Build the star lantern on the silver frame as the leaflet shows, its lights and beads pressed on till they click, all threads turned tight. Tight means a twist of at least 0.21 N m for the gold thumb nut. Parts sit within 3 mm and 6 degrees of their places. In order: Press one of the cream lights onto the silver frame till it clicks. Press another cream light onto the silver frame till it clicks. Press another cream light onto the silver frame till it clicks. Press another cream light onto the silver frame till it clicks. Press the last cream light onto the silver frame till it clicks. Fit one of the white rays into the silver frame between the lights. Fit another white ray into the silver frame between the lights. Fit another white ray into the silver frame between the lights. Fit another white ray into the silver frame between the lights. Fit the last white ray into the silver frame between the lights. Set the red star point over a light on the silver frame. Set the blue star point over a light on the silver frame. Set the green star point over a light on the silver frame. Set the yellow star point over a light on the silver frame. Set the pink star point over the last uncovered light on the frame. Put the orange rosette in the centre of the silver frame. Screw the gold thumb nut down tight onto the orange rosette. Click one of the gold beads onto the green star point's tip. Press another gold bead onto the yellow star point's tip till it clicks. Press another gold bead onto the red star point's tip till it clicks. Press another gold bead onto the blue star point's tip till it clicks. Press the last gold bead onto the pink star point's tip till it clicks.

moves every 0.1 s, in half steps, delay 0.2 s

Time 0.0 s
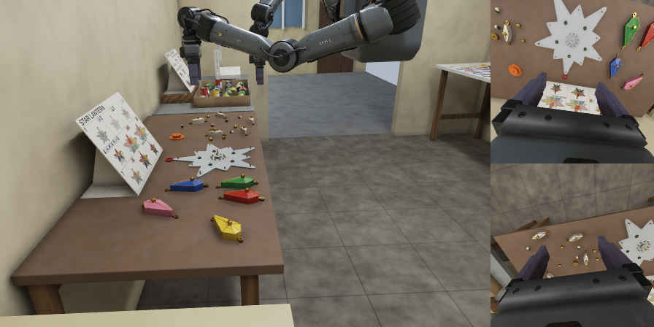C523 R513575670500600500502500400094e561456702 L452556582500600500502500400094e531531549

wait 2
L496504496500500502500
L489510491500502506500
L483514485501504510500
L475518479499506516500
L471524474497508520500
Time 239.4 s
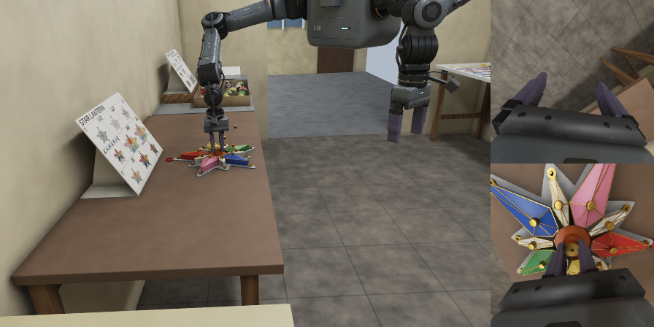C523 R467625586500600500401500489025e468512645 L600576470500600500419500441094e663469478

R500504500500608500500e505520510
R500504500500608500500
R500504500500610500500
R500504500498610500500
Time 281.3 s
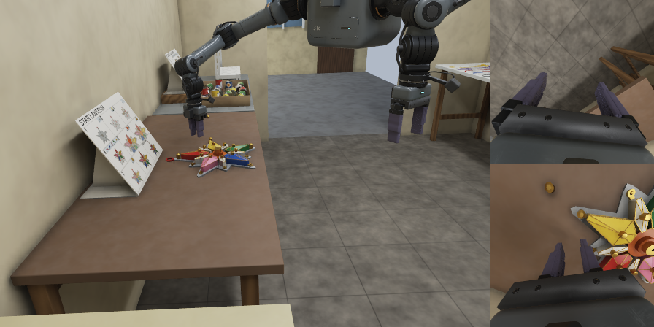C523 R445620625500600500587501450032e479520685 L600576469500600500419500441094e663469478

R533522565500448500500
R519520540500468500500
R509512517500484500500
hold
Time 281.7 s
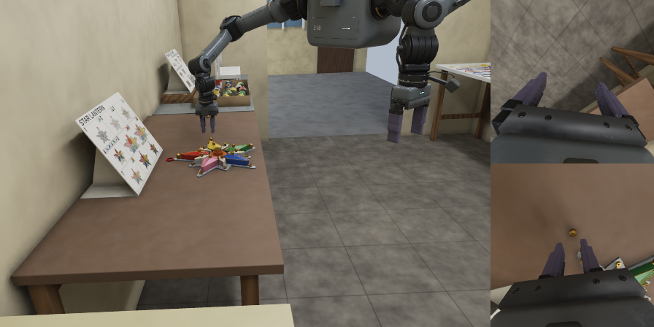C523 R453624641500600500600500491032e484516696 L600576470500600500419500441094e663469478

hold
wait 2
R500500500
hold
hold
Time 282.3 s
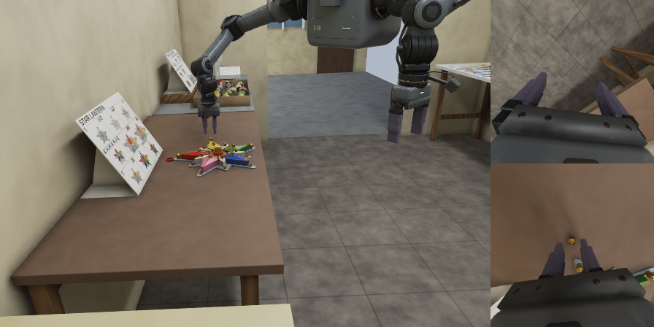C523 R455625643500600500600500499032e484515697 L600576470500600500419500441094e663469478

R498508500
R498516498
R500528498e493506487
R500536500e495514486
R498530500e499514490
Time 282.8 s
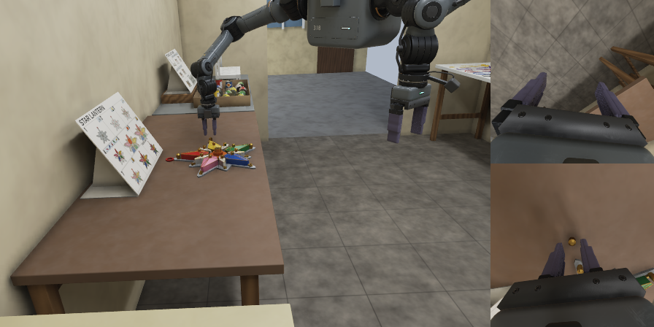C523 R454628643500600500600500498032e484516696 L600576469500600500419500441094e663469478

R502520502
R498508500
hold
hold
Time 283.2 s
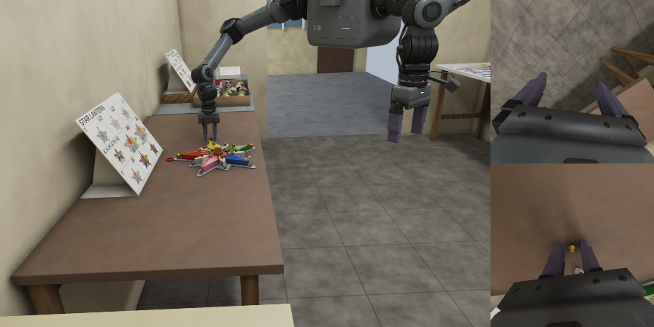C523 R454634643500600500600500498032e483519694 L600576469500600500419500441094e663469478

R500500500500500500468
hold
hold
hold
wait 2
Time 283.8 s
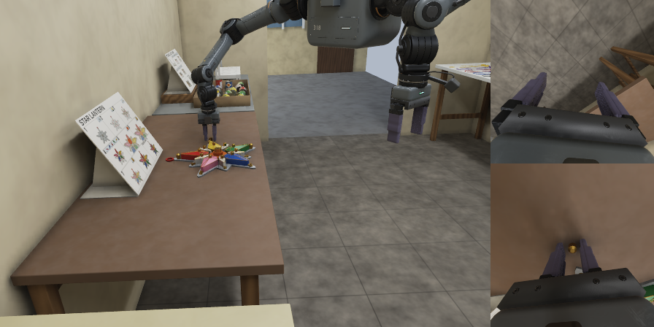C523 R454634643500600500600500498015e483519694 L600576469500600500419500441094e663469478

hold
hold
R500486500
R502468500
R502444496500498500500
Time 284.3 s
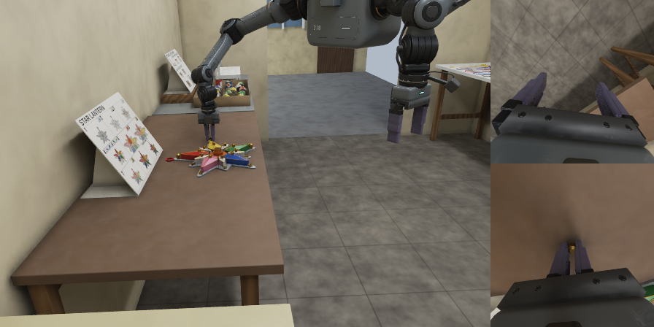C523 R454634643500600500600500498015e483519694 L600576469500600500419500441094e663469478

R505426486500496498500
R519432463500488498500
R535448437500478500500
R551474412500472500500
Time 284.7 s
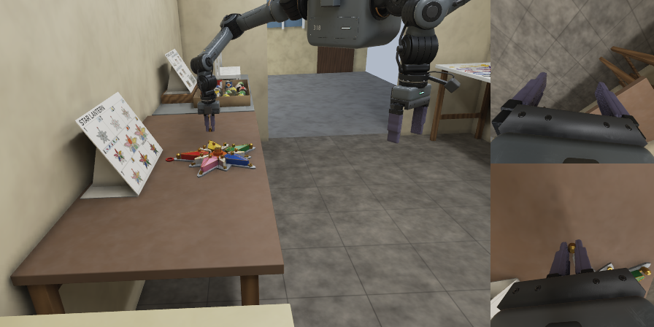C523 R455620641500600500600500501015e484514697 L600576470500600500419500441094e663469478

R558492396500466498500
R561498390500464500500
R561500390500464500500e469530413
R563502393500464500500e464512401
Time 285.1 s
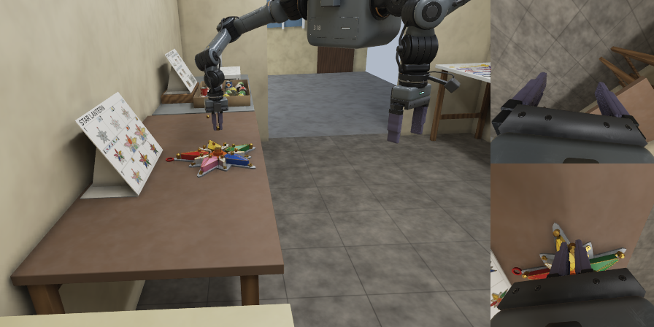C523 R467615620500600500597500524015e480517689 L600576469500600500419500441094e663469478

R559500392500466500500e464500391
R559500392500466498500e471494383
R561500392500464498500e478486376
R561498392500464500500e488486373
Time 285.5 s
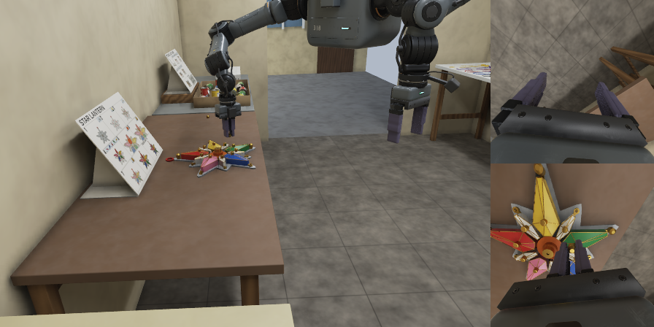C523 R480615596500600500587500550015e473521667 L600576470500600500419500441094e663469478

R560500396500466500500e500486374
R556506402500468500500e513496385
R549514414500472500500e524512404
R533532442498480500500e523520436
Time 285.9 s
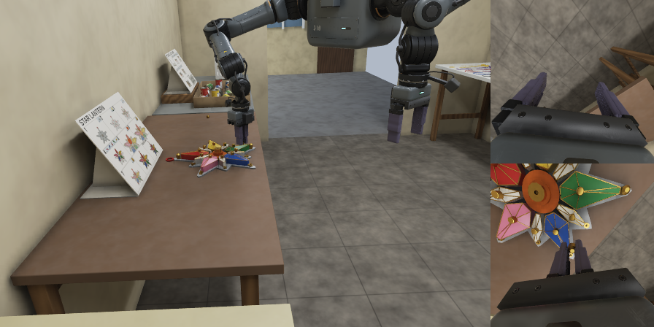C523 R495616570500600500568500573015e471518633 L600576469500600500419500441094e663469478

R516544469498490500500
R505540490500496500500
R502528498
hold
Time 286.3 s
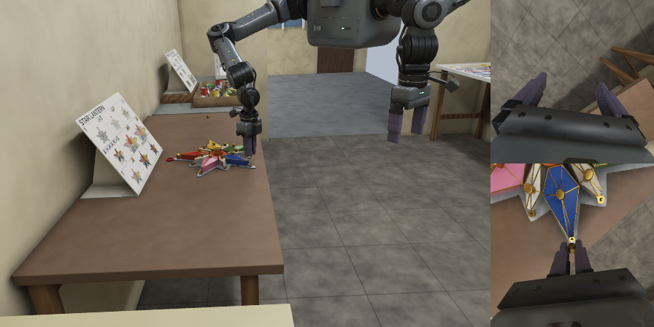C523 R500624561500600501560499580015e475523623 L600576470500600500419500441094e663469478

hold
hold
R500502500
hold
hold
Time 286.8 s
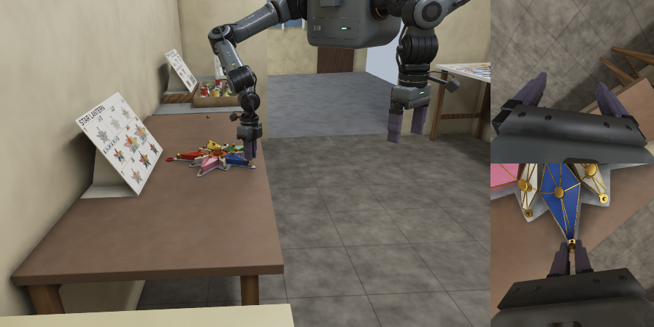C523 R500625561500600500560500580015e476524623 L600576469500600500419500441094e663469478

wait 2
R500502500
R500510500
R500518500
R500518500
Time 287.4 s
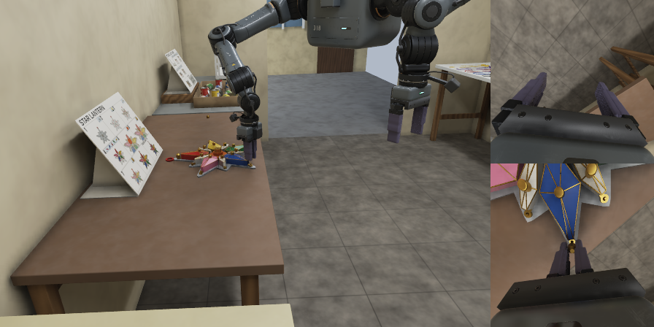C523 R500626561500600500560500580015e476524622 L600576469500600500419500441094e663469478

R500516498
R500514498
R500514500
R500512500
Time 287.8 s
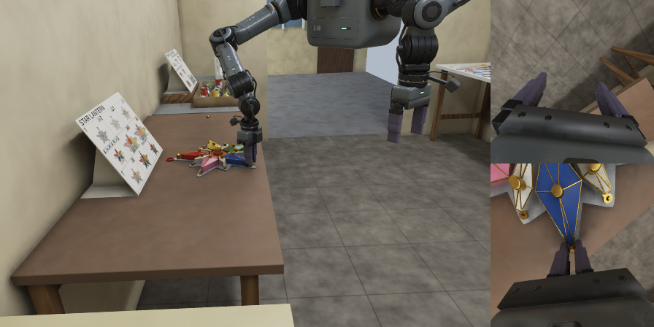C523 R500630561500600500560500580015e477526622 L600576469500600500419500441094e663469478

R500516500
R500518500
R500516500
hold
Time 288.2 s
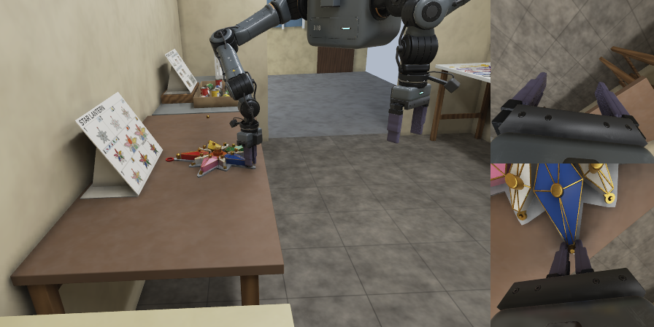C523 R500631561500600501560499580016e477527622 L600576470500600500419500441094e663469478

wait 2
R500508500
R500506500
R500500500
R500496500
R500492500
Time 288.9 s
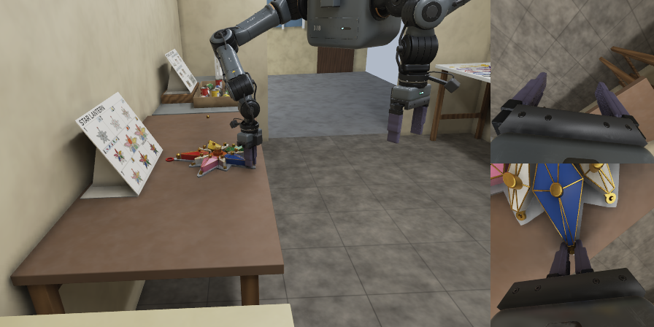C523 R500632561500600500560500580015e477527622 L600576469500600500419500441094e663469478

R500490500
hold
hold
hold
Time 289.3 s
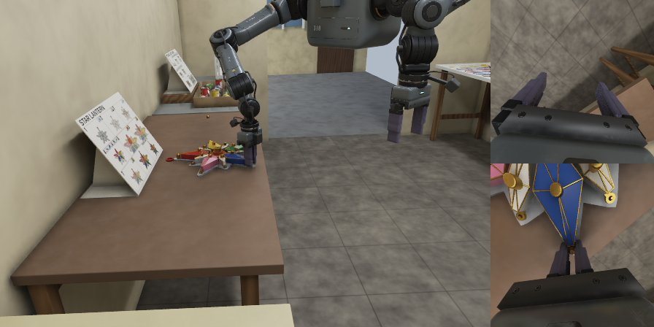C523 R500631561500600500560500580015e477527622 L600576469500600500419500441094e663469478

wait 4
R500504498
R500508500500500500517
R500504500
hold
hold
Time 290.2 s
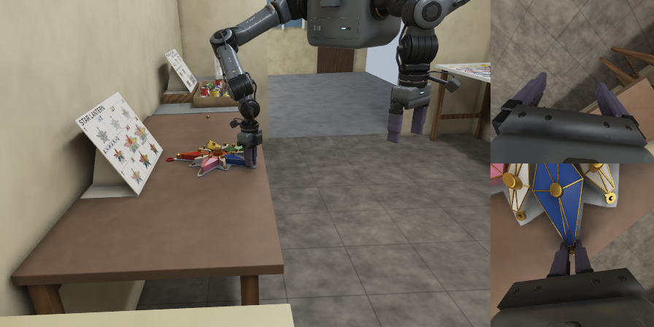C523 R500632561500600500560500580022e477527622 L600576469500600500419500441094e663469478

hold
hold
R500486500
R500468502
R495446508500504502500
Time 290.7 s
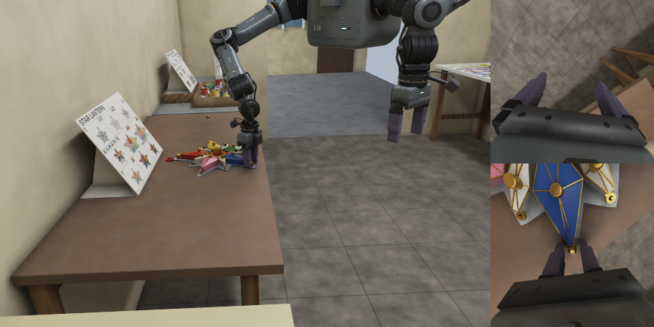C523 R500631561500600500560500580032e477527622 L600576469500600500419500441094e663469478

R492432521500510500500
R482444553500522500500
R471468586500534500500e473476586
R466486608500544500500
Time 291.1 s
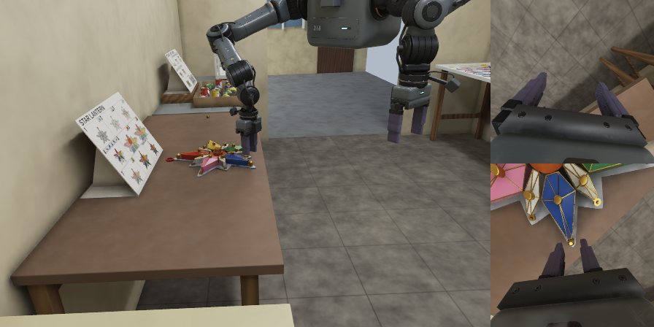C523 R498618567500600500567501574032e472521630 L600576469500600500419500441094e663469478

R461496617500550498500
R462502623502550498500
R460502623502550500500
R461502619500552500500
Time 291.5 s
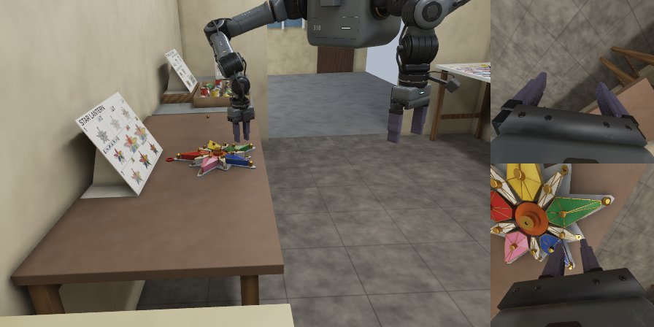C523 R490616592500600500589500545032e470517657 L600576470500600500419500441094e663469478

R460500621500550500500e527470620
R462500621500550500500e533460615
R461500619500550500500
R460500621500550498500
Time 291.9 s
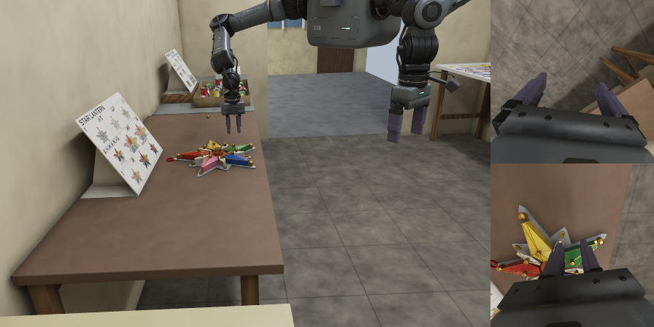C523 R481616620500600500600500507032e475511684 L600576470500600500419500441094e663469478

R460500621500552500500
R460500621500550500500
R460500621500550500500
R460500621500550500500
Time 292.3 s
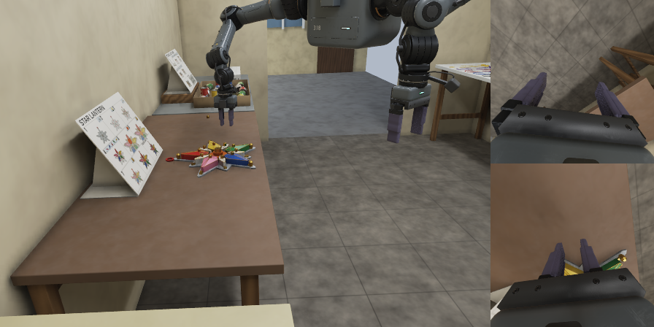C523 R473616643500600500596500473032e484505700 L600576470500600500419500441094e663469478

R461500619500550500500
R461500619500550500500
R461500619500550500500
R460500621500552500500
